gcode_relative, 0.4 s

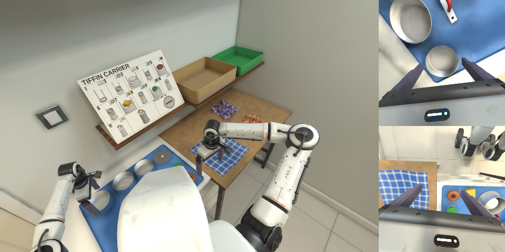R 379 -363 157, 0 0 -100, 0 100 0, 128. L 641 152 72, 0 0 -100, -96 28 0, 128. Base. Camera 38 -4 900, 59 -43 -69, -62 -78 -5

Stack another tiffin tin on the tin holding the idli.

T2 G91 G1 X-0.6 Y0.9 Z-28.8
